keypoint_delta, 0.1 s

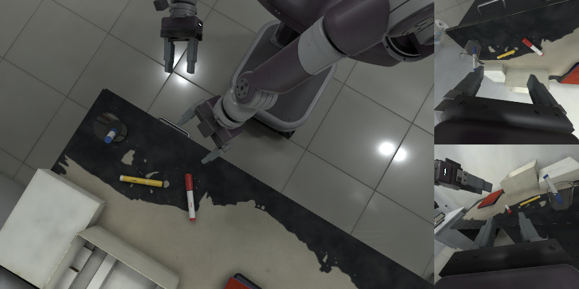R -96 842 275, -7 17 -98, -95 30 11, 50. L -51 790 87, -55 77 -32, 55 4 -83, 94. Camera 1004, 0 100 9, 100 0 0

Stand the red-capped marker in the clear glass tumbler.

R498488439507535506504524506 L549492494540504493517518476
